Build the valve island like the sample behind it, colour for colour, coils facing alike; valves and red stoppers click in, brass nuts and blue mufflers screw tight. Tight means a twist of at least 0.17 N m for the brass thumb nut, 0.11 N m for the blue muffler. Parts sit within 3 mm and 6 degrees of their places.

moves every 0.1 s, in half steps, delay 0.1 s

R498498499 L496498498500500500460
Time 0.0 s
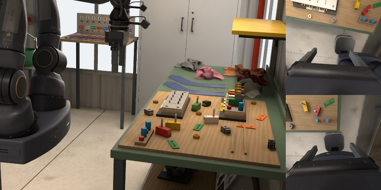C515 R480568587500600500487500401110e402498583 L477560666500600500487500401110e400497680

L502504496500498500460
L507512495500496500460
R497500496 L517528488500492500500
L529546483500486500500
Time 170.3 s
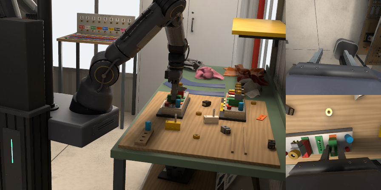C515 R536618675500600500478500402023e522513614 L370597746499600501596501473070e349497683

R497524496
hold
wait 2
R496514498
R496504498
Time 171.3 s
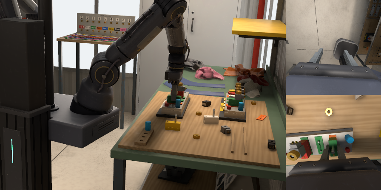C515 R536618675499600500478500402023e522514613 L370597746499600500596501473070e349497682

hold
R498494499500500500510
R498494499500500500509
hold
hold
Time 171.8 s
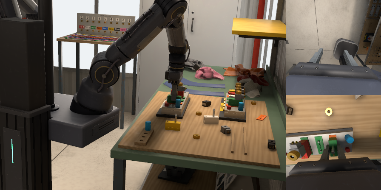C515 R536618675499600500478500402023e522514613 L370597746499600500596501473070e349497682

R497498496
hold
hold
hold
R499490497
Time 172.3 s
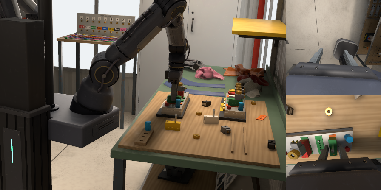C515 R536618675499600500478500402032e521513613 L370597746499600500596501473070e349497682

R499476497
R501454498
R502438496
R511434488500496500500
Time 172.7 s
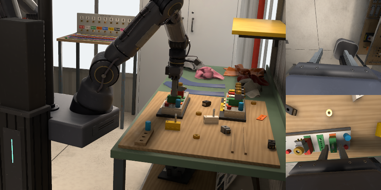C515 R536611675499600500478500402032e519511612 L370597746499600500596501473070e349497682

R525440477500494500506
R545456460500490500500
R561472446500486500500e484494478
R578484430500482500500e497502476
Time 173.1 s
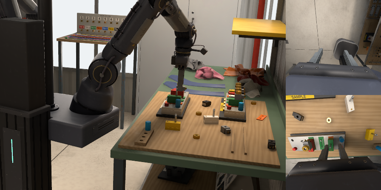C515 R543600669499600501483500401032e510505609 L370597746499600500596501473070e349497683

R590490420500478500500e505508476
R593496419499478497500e514514478
R587504425499480497500
R572522438498482499500
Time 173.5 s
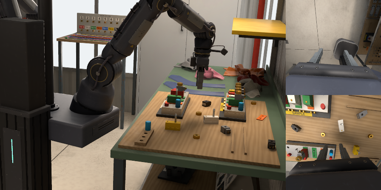C515 R562599654499600500498500400038e511507604 L370597746499600500596501473070e349497683

R554542451500486500500
R534558468501490498500
R521564481
R507554490498498499500
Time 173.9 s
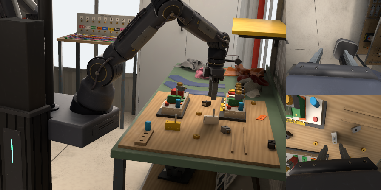C515 R572608645499600501507501400038e518513600 L370597746499600500596501473070e349497683

R502538496
R498520499e512514495
R498508499
hold
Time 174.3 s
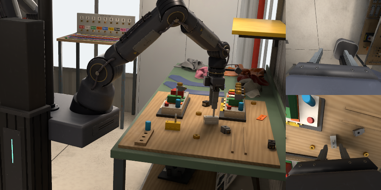C515 R573616644499600500508500400038e522518599 L370597746499600500596501473070e349497683

hold
hold
R495504497
R492514498
R494530499
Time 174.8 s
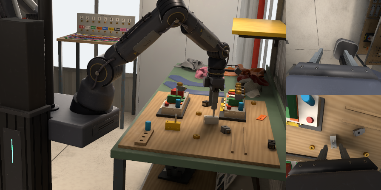C515 R572617644499600500507500400038e523518599 L370597746499600500596501473070e349497683

R496544500
R498550499
R499548497
R498534499
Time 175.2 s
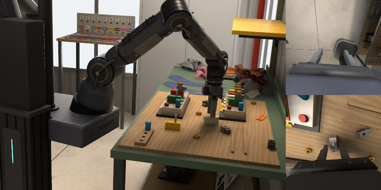C515 R572626644499600500507500400038e526521599 L370597746499600500596501473070e349497683

R498518499
hold
hold
hold
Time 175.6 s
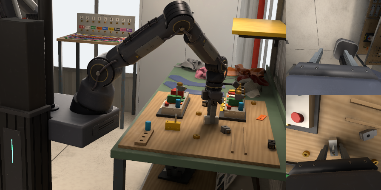C515 R572630644499600500508500400038e528524600 L370597746499600500596501473070e349497683

R498498499501500498462
hold
hold
hold
hold
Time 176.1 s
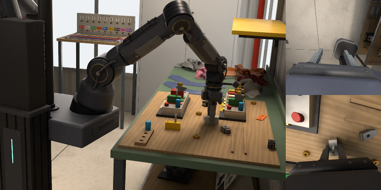C515 R572630644500600500508500400024e528524599 L370597746499600500596501473070e349497683

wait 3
R498486499
R498472499
R494448504500502500500e479476496
R487428513499504502500e470466501
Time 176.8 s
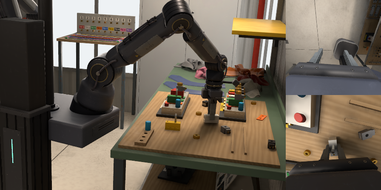C515 R572628644500600500508500400023e527522600 L370597746499600500596501473070e349497683

R472414533500506500500e462456512
R457412554500510500500
R438420578500514500500
R426436593502518501500
